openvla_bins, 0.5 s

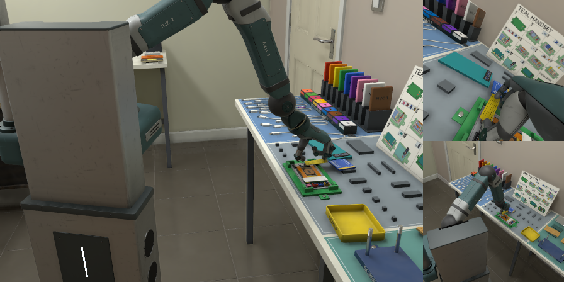R 310 58 1259, 3 85 52, 100 -6 5, 32, tips 15 14 111, 16 80 112, 6 43 71. Base. Camera 573, -3 -92 -38

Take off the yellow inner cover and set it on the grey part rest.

130 124 126 128 128 128 99 128 128 130 128 129 131 128 128 128 128 128 128
